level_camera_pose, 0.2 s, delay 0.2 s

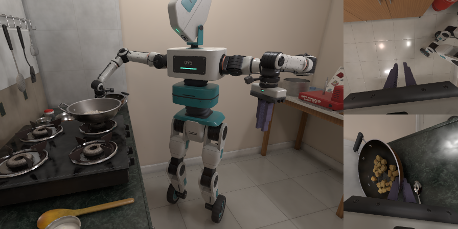R -510 507 1471, -3 81 59, 5 59 -80, 13. L 357 345 740, 0 100 0, -34 0 94, 20. Base. Camera 545, -1 36 93, 100 2 0
R373627618497581559505559420013 L589586435500600500466500594020 B500500500

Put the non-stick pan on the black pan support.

R373626618496580560504560420000
